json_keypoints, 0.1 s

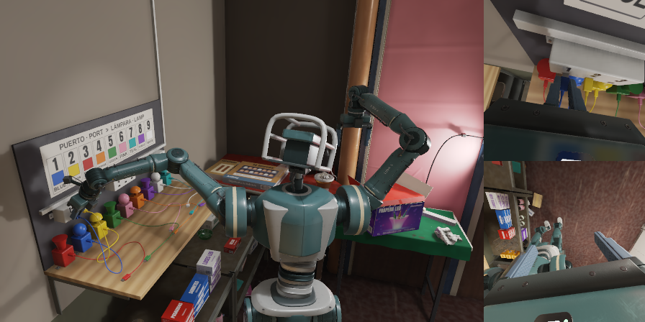R 303 -286 415, 0 0 -100, 0 -100 0, 110. L 132 815 197, 22 56 -80, 93 -36 0, 16. Base. Camera -990 238 827, 94 -4 -35, -5 -100 0
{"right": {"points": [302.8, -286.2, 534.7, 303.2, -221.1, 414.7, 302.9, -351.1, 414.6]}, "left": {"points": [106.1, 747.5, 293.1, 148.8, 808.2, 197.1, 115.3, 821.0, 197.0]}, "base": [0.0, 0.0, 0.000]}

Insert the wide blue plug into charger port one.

{"right": {"points": [303.0, -285.6, 534.8, 303.4, -220.6, 414.8, 303.1, -350.6, 414.7]}, "left": {"points": [109.0, 755.3, 290.6, 144.3, 818.9, 194.6, 125.7, 826.1, 194.6]}}
